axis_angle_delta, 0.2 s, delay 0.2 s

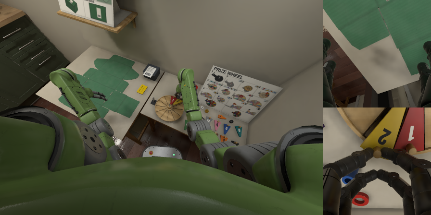R 544 -116 67, 6 -7 -100, 37 93 -4, 7, tips 19 -11 146, 18 12 146, -18 5 144, -18 -6 144. L 399 485 146, 0 0 -100, 64 -77 0, 126, tips 18 74 147, 18 -74 147, -18 -74 147, -18 74 147. Base. Camera 94 6 794, 43 3 -90, 8 -100 0

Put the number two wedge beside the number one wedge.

right position: -0.6 0.7 -0.8; rotation: 0.60 0.61 -0.52 1.0; gripper: 0.0; thumb: 0.0 1.1 -0.4; index: 0.0 -1.6 -0.7; middle: 0.0 -0.9 -0.5; ring: 0.0 0.9 -0.4
left position: 0.0 0.0 0.0; rotation: 1.00 -0.08 -0.05 0.1
base: 0.0 0.0 0.0
